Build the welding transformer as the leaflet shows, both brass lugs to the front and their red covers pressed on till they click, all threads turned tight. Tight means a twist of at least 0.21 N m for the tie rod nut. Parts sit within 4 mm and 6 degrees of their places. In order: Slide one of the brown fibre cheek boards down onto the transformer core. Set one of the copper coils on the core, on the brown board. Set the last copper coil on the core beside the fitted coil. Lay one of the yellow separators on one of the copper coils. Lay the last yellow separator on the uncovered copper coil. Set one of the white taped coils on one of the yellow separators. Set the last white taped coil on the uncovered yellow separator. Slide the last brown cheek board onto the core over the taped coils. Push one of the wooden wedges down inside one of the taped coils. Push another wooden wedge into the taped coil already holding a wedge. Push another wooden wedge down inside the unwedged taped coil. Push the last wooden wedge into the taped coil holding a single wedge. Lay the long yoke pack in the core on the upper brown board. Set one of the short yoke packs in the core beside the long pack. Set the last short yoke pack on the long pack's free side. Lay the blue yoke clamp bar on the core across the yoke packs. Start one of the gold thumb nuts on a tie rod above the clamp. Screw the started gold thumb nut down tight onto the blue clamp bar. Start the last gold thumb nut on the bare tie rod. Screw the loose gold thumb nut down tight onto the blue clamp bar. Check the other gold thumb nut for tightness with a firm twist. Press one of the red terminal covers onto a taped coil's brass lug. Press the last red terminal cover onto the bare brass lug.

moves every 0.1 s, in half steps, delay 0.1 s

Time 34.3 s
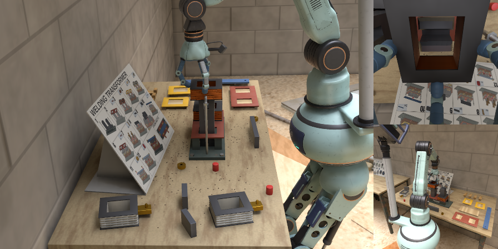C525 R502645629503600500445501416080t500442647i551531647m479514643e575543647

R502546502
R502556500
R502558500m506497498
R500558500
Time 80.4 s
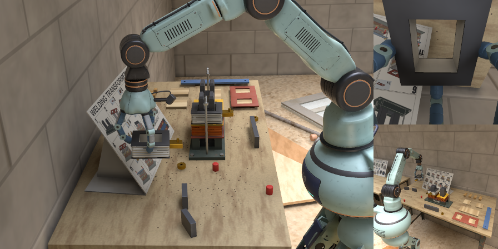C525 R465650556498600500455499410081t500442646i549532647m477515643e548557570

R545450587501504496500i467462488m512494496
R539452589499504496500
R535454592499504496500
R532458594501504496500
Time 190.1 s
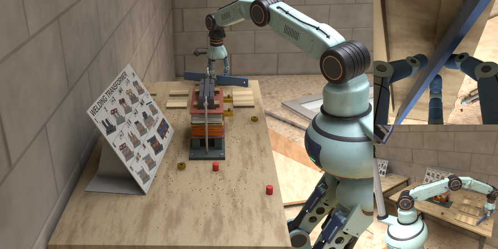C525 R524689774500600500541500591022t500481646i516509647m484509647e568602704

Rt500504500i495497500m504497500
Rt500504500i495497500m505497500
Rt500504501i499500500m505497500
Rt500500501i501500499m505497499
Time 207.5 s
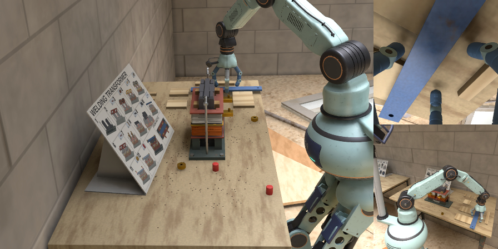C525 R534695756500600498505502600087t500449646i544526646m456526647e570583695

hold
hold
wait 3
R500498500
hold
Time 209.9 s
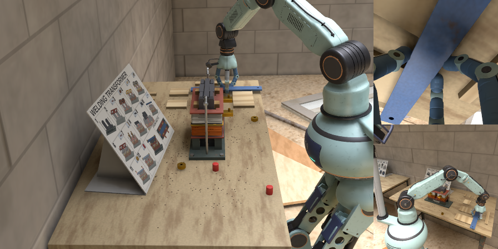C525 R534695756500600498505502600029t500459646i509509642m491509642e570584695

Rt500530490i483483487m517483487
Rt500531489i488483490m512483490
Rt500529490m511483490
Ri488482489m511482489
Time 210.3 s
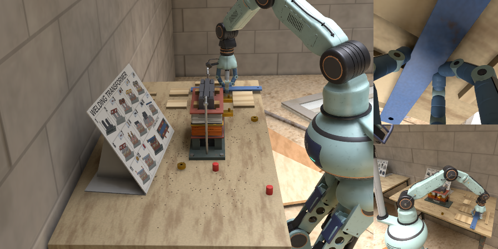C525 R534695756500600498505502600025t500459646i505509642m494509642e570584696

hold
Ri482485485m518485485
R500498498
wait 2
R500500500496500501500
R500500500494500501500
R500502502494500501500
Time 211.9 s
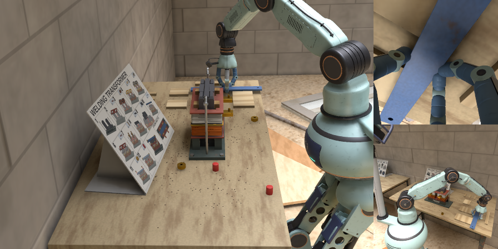C525 R534696755499600490505510599025t500459646i505508641m494508641e571587698

R500508502
R500510500
R500510500
R500512500
R500514500
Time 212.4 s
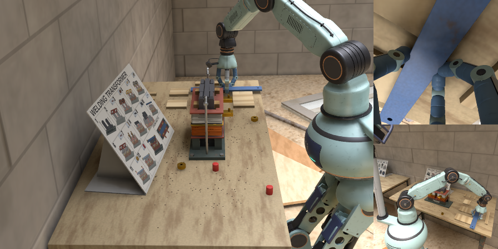C525 R534696756499600490505510599024t500458646i505508641m494508641e571587698

hold
R500514500
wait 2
Rt500534487i479483481m521484481
Rt500535487i478483480m522483480
R502510500
R502508500
R500504500
R500498500
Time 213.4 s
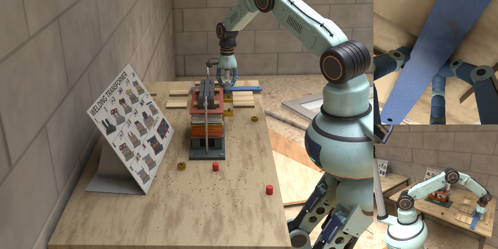C525 R534696756499599490505510599024t500459646i505508641m495508640e571588699

R500494500
R500490500
R500486500
R500484500
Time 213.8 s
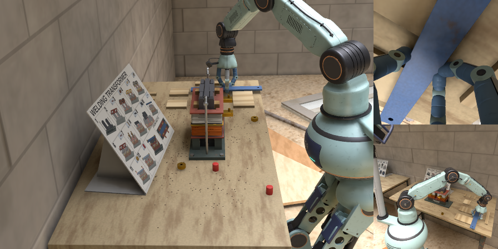C525 R534696756499599490505510599024t500459646i505508641m495508641e571587698

hold
hold
R500490500
hold
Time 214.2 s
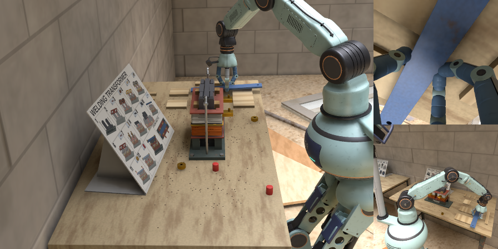C525 R534694756499600490505510599024t500459646i505509641m495508641e571586698

hold
R500492500
R500486500
R500480500
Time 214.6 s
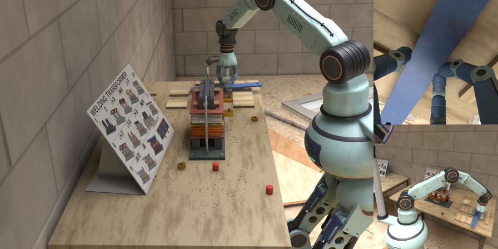C525 R534693756499600490505510599024t500459646i505509641m495508641e571585697

R502476500
R502476500
R502480500
R500488500
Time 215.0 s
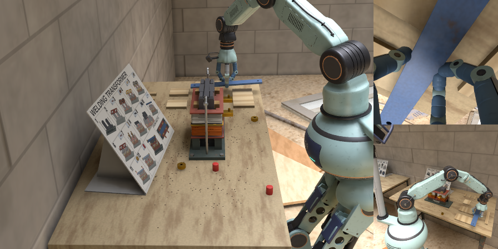C525 R534689756499600490505510599024t500459646i505509641m495508641e572583697

hold
hold
hold
R499482494
R496468486498498500500
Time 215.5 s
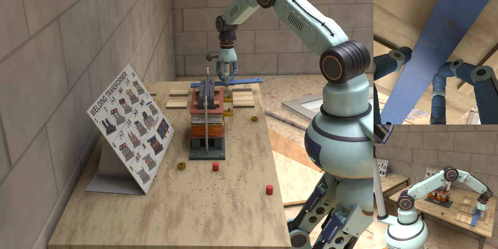C525 R534689756499600490505510599025t500459646i505509641m495509641e572583696

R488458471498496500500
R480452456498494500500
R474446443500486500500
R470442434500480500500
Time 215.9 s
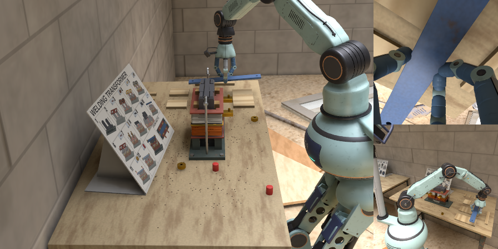C525 R531680748500599490501510599025t500459646i505509641m495509641e571575689

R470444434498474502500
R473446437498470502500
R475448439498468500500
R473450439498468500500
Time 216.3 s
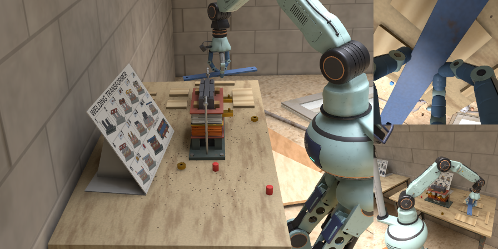C525 R525670736500600490483509598025t500459646i505509641m495509641e571567681

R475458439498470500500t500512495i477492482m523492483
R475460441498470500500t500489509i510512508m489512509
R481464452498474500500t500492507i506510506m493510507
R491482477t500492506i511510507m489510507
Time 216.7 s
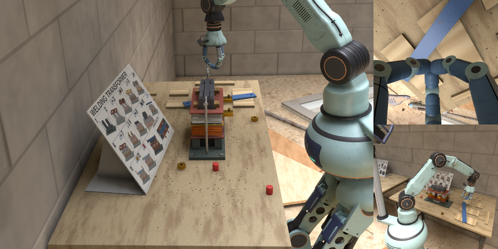C525 R519659721502599490458510590005t500482643i507500642m493500642e572559670

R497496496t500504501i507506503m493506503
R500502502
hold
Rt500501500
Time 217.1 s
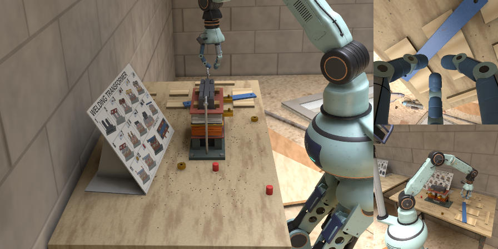C525 R519658720503599490456510589019t500483646i515509646m485509646e572559669

R502506500t500491501i507504501m493504501
R505524503502504500500t500479501i517510500m483510500
R509542507504508501500t500475500i521512500m479512500
R511556507506512501500m483510500
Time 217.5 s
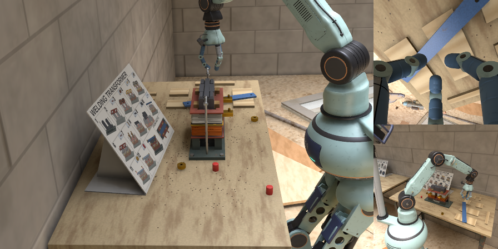C525 R520661720503600491457510590043t500470647i525514647m475514647e571560670

R513562508506514501500t500491500
R513566508506514501500
R513566508508512501500
R513564508508512501500
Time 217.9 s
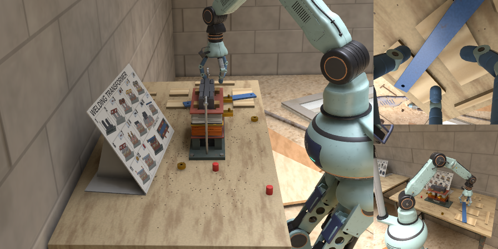C525 R522673722501600494466506594071t500456647i537522646m462522647e569562672

R513560506506512501500
R511550507504510501500
R509536505504508501500
R504516501
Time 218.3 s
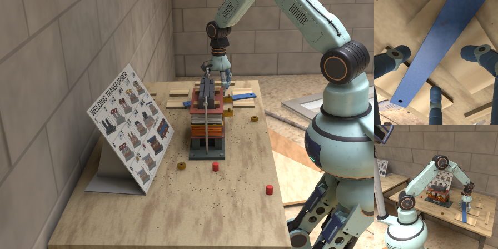C525 R525687724500600499474501597071t500456647i538522646m462522647e567567676

hold
hold
R507508503506500501500
R515514504513500504500
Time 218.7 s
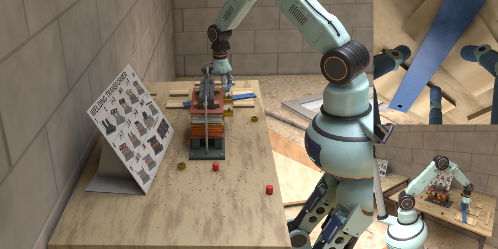C525 R525689724500600501475499597071t500456647i538522646m462522647e567567675

R512518500
R504518499
R500516500
R498510500
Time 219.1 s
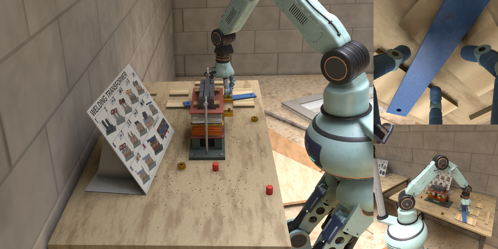C525 R527693724498600506475494597071t500456647i538522646m462522647e567567676

R500506500
hold
hold
hold
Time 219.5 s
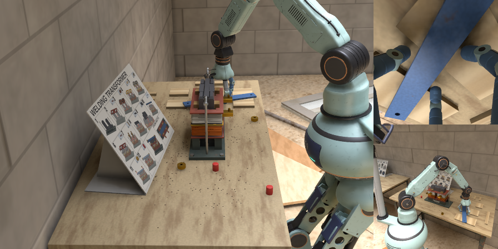C525 R527694724498600506475494597071t500456647i538522646m462522647e566568676

R502500502500506500500t500502500i498499500m502499500
R505500505500512500500t500505499i494496499m507496499
R508502511500516500500t500501500i499499500m502499500
R510502515500520500500t500505499i495497499m506497499
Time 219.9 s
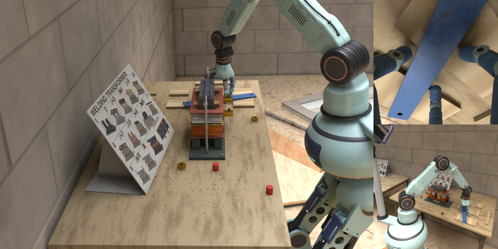C525 R528694726498600506483494598064t500459646i534520646m466520646e567568677

R510500517500522500500t500508499i492495499m508495498
R508498517500522500500
R509500519500520500500i493496499m506496499
R509500521500520500500i498499500m502497500
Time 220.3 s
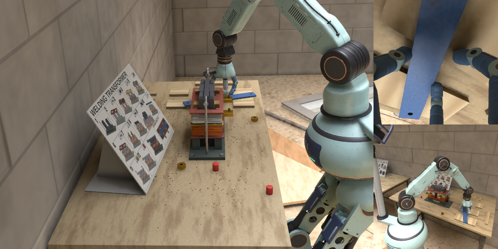C525 R530694729499600506499494600054t500459647i527515645m473519645e567569678

R512500525500520500500t500507499i501501500m499497500
R512500529502518500500t500506499i504502501m497498501
R512500531502514500500t500505499i504503501m495498501
R513500533500512500500i504502501
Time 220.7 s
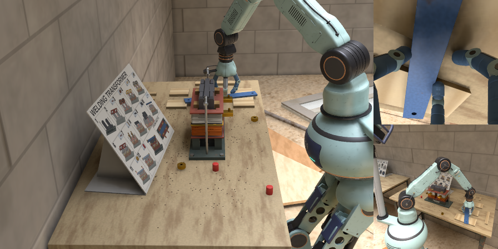C525 R532694734500600506512494599056t500458647i529517646m473520646e568570681

R511500533500508500500t500504499i503502500m495499500
R511500535500506500500
R509500535t500508499i498499500m500497500
R509500535t500511498i494497499m504495499
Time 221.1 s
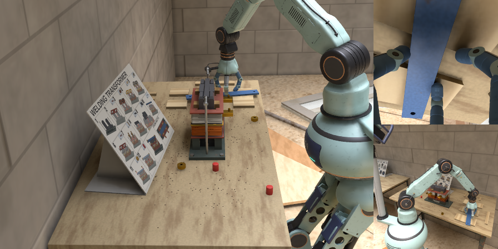C525 R534694740501600506516494599061t500457647i532518646m470520646e569572684

R509500535
R509500535502498500500m504495499
R509500535t500509499i499500500m501496500
R507500535500496500500t500507499i502501500m499497500
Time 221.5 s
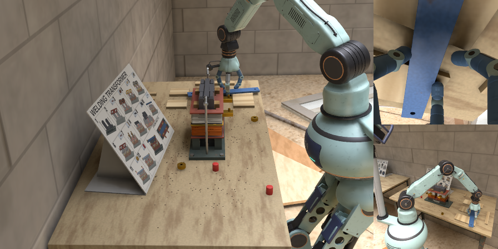C525 R536694748501600506515494599054t500458647i526515645m473519646e570575689

R506500529t500506499i504502501m497498500
R505500523500496500500t500505499i505502501m497499500
R502500516i504502501m496499501
Rt500504500m497500501
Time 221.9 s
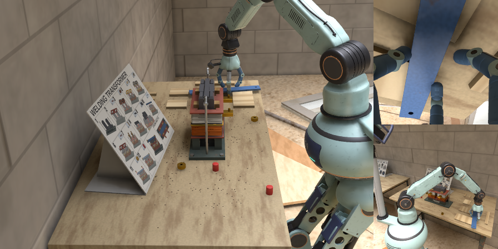C525 R537694753501600505513494599059t500458647i530517646m471519646e571577691

Rt500506499i500501500m499499500
Rt500507499i498499499m501497499
Rt500506499
R494502501500494500500t500503499i501500500m498499500
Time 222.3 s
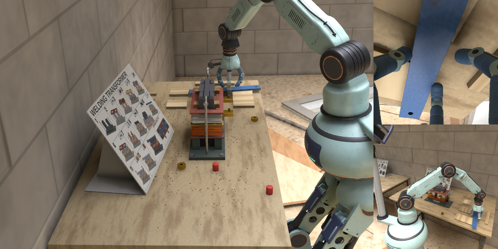C525 R537694753501600506512494599058t500459647i530517645m470519646e571577691

R488502500498488500500t500499500i506503501m494501501
R484502500494482501500t500496500i509505501m491503501
R482504501494480501500t500495500
R482504501494480501500
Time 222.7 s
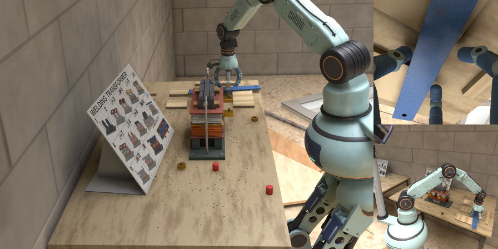C525 R534694753500600503500497600070t500456647i537521646m463522647e570580692

R484504500494480501500
R488504504496488501500
R495504509496496501500
R499502510
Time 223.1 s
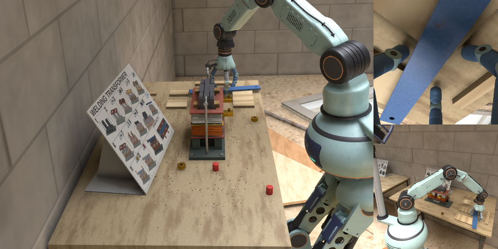C525 R531695754500600499491501600074t500455647i538522646m461522647e569583694

R500502512498500500500
R499502510t500501500
R499500508t500503500
R499500506t500505500
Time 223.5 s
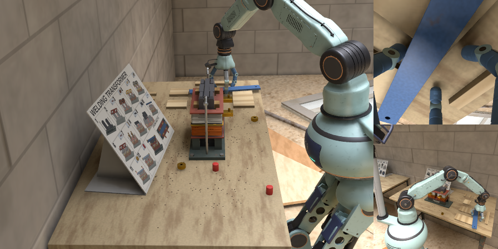C525 R531695756499600498491502600075t500452647i538522646m461522647e569585696

hold
Rt500505500
hold
Rt500504499
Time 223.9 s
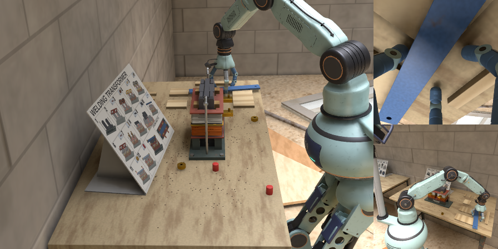C525 R531695756499600498491502600074t500454647i538522646m461522647e569585696

Rt500504499
hold
hold
hold
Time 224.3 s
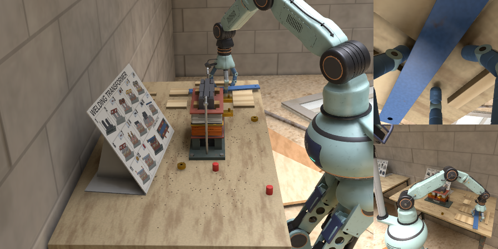C525 R531695756499600498491502600073t500456646i538522646m461522647e569585696

Rt500502500i497498500m503498500
Rt500500501i490494500m510494500
Rt500499500i490494500m510494500
Ri490494500m511494500
Ri490494500m511494500
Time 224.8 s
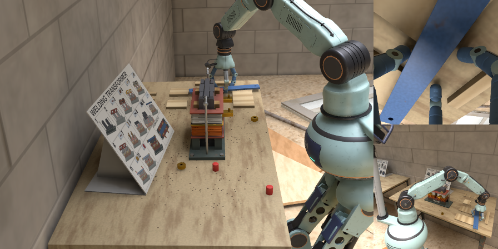C525 R531695756499600498491502600062t500456647i531518646m468518647e569585696

Ri490494500m511494500
Ri490494500m511494500
Rt500506500i495498498m505497498
Rt500502500i498499500m502498499
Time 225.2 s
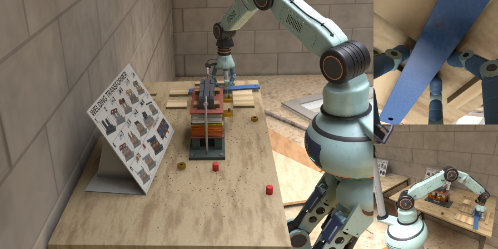C525 R531695756499600498491502600043t500456646i519511647m481511647e569585696

Rt500505500i498499500m502499499
Rt500510498i487492495m514492494
Rt500521494i476485485m524485485
Rt500527491i472482479m528482479
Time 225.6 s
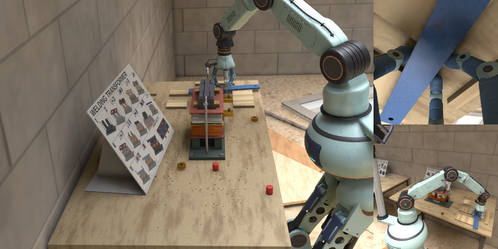C525 R531695756499600498491502600034t500458646i514510645m487510645e569585696

Rt500528491i481484484m519483485
Ri481484485m519484485
hold
hold
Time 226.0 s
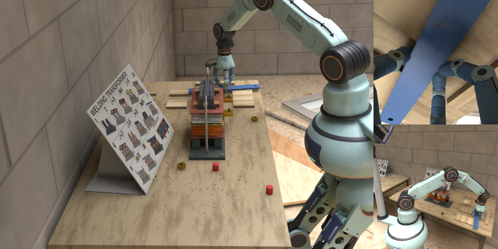C525 R531695756499600498491502600025t500459646i506509642m495509642e569585696

R500502500498500498500i481484484m519483484
R500506500494500499500
R500508500492500499500
R502512500492500499500
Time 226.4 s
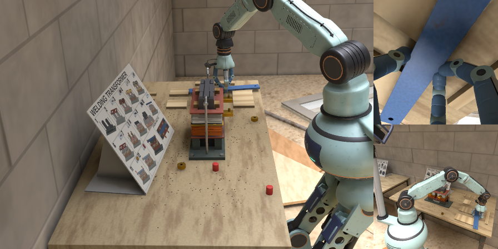C525 R531696756500600495491505599025t500459646i506508642m495508642e569588697

R502514502494500499500
R500516502494500499500
R500516500
R502516500
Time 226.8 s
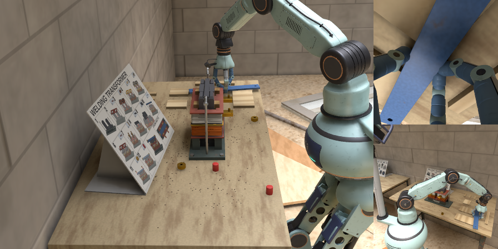C525 R531696756501600490491510599024t500458646i506508642m496508642e569590699

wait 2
R500514500t500532489i478483481m521483481
R500512500i478483480m521482480
R500506502t500533488
R500500502
R500494500
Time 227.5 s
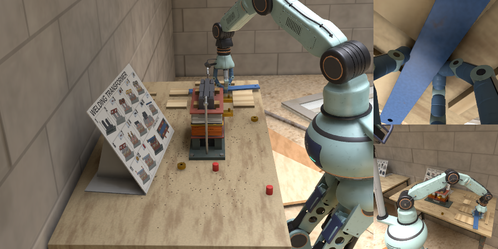C525 R531696756501599490491510599024t500458646i506508642m496508641e569590699

R500488500
R500480500
R500474502
R500476500
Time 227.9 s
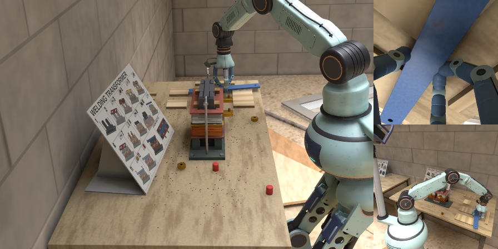C525 R531694756501600490491510599024t500459646i506508642m496508641e570588698

R500476500
R502480500
hold
hold
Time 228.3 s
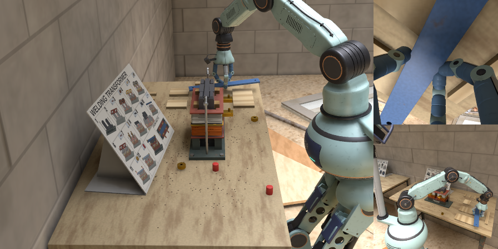C525 R531691756501600490491510599024t500459646i506508642m496508641e570587697

R500496500
R500494498
R497486496
R495476491
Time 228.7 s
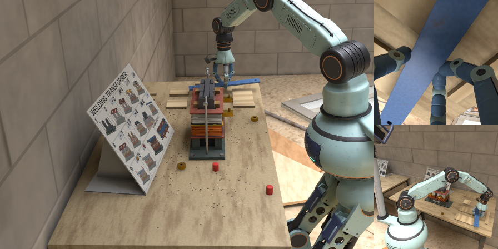C525 R531690756501600490491510599024t500459646i506508642m496508641e570586697

R491470479498498500500
R485464466498496500500
R478458457500492500500
R475456449500488500500
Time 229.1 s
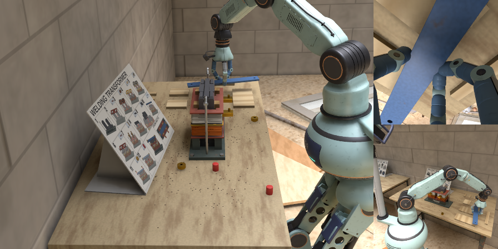C525 R529685752501600490489510599024t500459646i506508642m496508641e570582694

R474456447498484500500
R476456447498482500500
R477458451498480500500m521481480
R477458451498478500500
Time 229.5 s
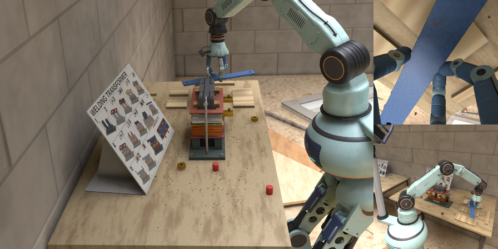C525 R523676739502600491476510597024t500459646i506508642m496508641e568572683

R477460453498476500500
R479460452498476500500
R479460452498478500500
R479458452500478500500
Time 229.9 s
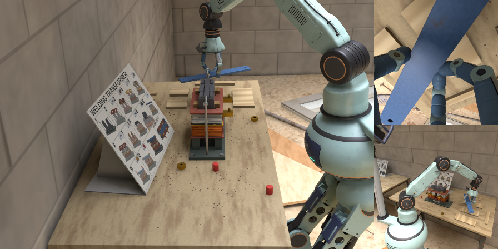C525 R518668729503600491459510591024t500459646i506508642m496508641e568566676

R479458452500478500500
R481458452498478498500
R481458454498478498500
R482456456498476500500
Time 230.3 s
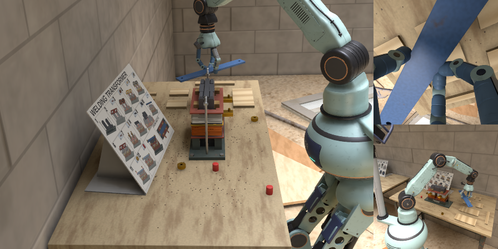C525 R514660719505600491445510583024t500459646i506508642m496508641e568561669

R483456454498476500500
R483456452498478500500
R483456452498478500500m520480480
R485458452500478500500
